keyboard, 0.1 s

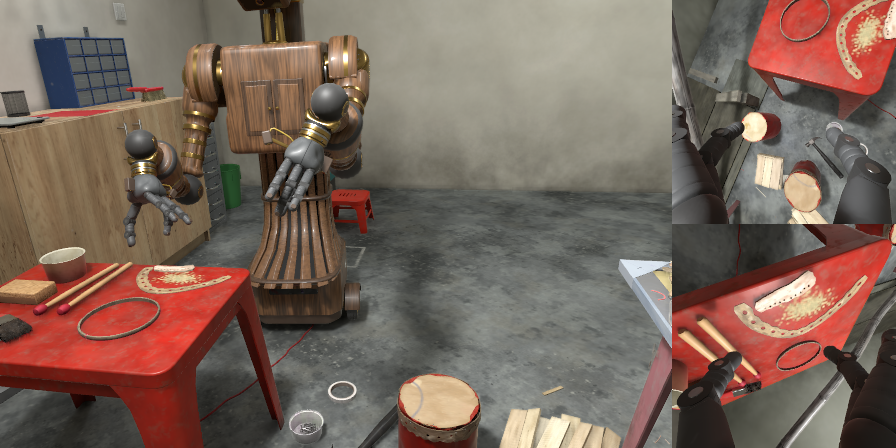R -472 391 1071, 12 84 -53, 91 -31 -28, 96, tips 0 -60 145, 23 102 129, 0 54 147, -23 102 129. L -124 289 903, -46 82 -34, -9 33 94, 95, tips 0 59 145, 23 -102 129, 0 -54 146, -23 -102 129. Camera 980, -2 34 94, 100 5 0

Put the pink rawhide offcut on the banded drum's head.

R> d2 f2 q4 j2 x16 thumb 0 3 0 middle 0 -3 -3 L> a14 f15 w11 i2 e3 j2 x17 thumb 0 -3 0 middle 0 4 -4
